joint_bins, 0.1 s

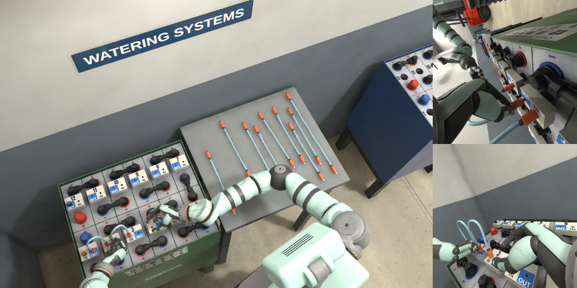R joints 75 18 -69 88 27 -46 144, 520 206 964, 1 89 -46, 100 -1 -1, 14, tips 13 21 104, 12 58 105, 6 36 62. L joints 24 62 -9 89 135 -60 -119, 565 338 932, 86 -22 -47, 24 97 0, 0, tips 13 -33 104, 13 -49 106, 6 -38 53. Torso joints 229. Base. Camera 95 301 2394, 33 -29 -90, -63 -78 2

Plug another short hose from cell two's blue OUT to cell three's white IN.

128 128 128 128 128 128 128 43 128 128 128 128 128 128 128 128 128 128 126 127 126 128 127 126 0 128 128 128 128 128 128 128 128 128 128 128 128 128
